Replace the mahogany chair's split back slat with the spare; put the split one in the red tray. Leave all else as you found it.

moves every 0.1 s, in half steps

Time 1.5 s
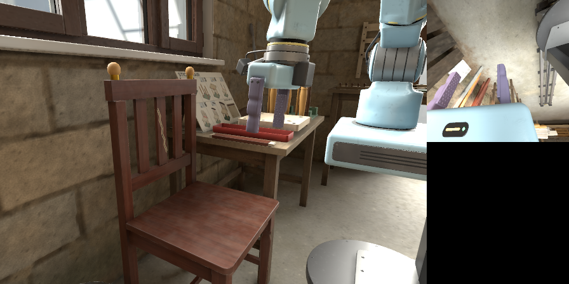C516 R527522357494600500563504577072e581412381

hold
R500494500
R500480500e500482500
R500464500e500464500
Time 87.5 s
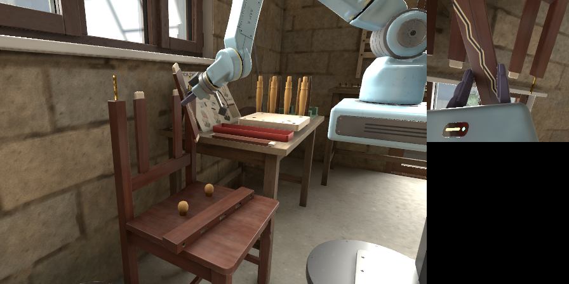C516 R478522451429559539488544411043e538418447

R592470499554448454500
R590484522553444456500
R587498543550442459500e535464518
R580512561546444463500e524482543
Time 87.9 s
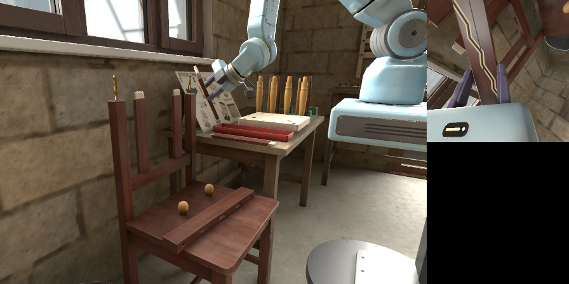C516 R497520457433566534539570440043e547406444

R575520575542446465500e517494553
R573524581539446468500
R573526581538446470500
R571526580536448468500
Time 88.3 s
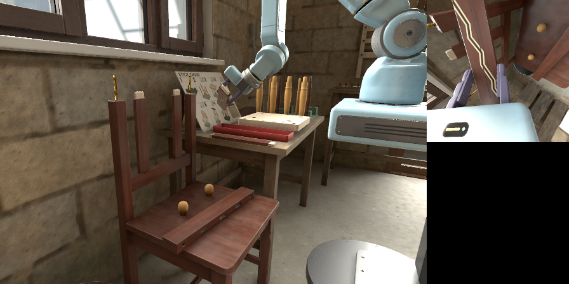C516 R513525474437573527572568484043e550406456

R571526580536448468500
R573526581538446470500
R573526581538448470500
R571526582538448467500
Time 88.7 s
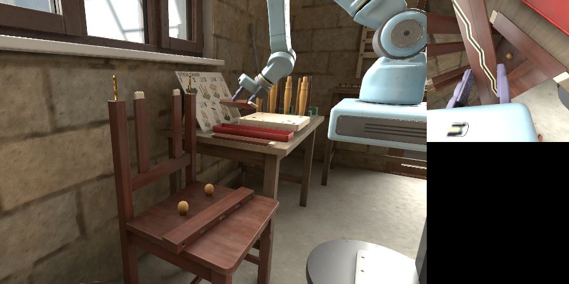C516 R528531492444579525582547532043e551409465

R571526582538448467500e498524538
R572530578535448470500e494534543
R571536574532448473500
R571544571528450474500
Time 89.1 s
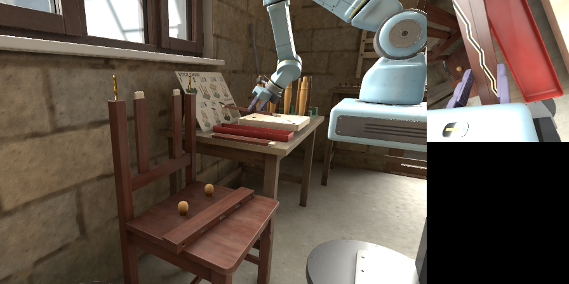C516 R544538508452584525568517572043e549416474

R567546566524456476500
R554540551517466483500
R536530532512478489500
R521516516505488494500
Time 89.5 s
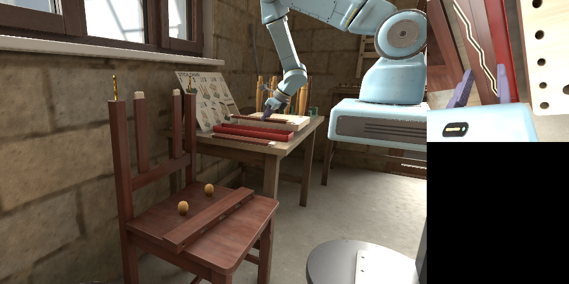C516 R554546518456586525550500586043e546428483

hold
R500500500
hold
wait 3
R485520508
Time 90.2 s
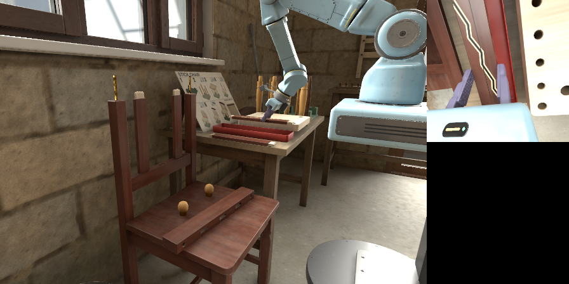C516 R554546518457587525550500587043e546429483

R470540516
R468552517
R474552514
R482546508
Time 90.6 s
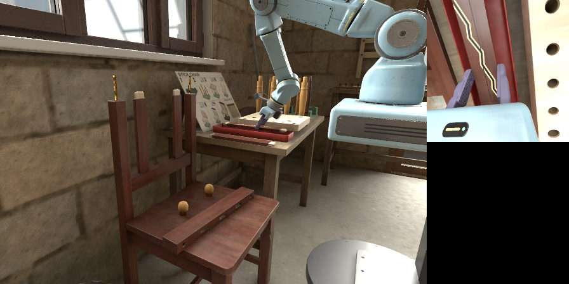C516 R548556521457587525550500587043e542439485

R490536505
R496526502
R499518501
R500510500
